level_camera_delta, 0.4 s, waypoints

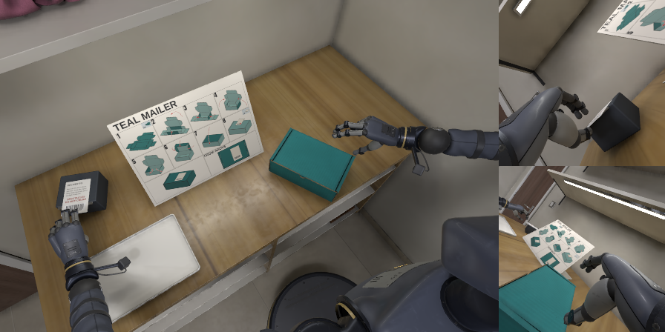R 291 707 492, -61 76 21, -73 -64 24, 88, tips 15 -5 124, 24 98 125, 6 98 125, -9 40 66, -21 39 59. L -509 778 277, -51 51 69, 10 84 -54, 23, tips 15 -28 125, 23 -66 125, 6 -66 125, -10 -40 66, -22 -39 60. Base. Camera 870, -1 86 50, 100 1 0

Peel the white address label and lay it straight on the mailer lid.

R500501500t500500500i500500500m500500500r500500499l499500499 L484513527507500501501t500501500i501501500m500499500r500500501l501500500 B500500500
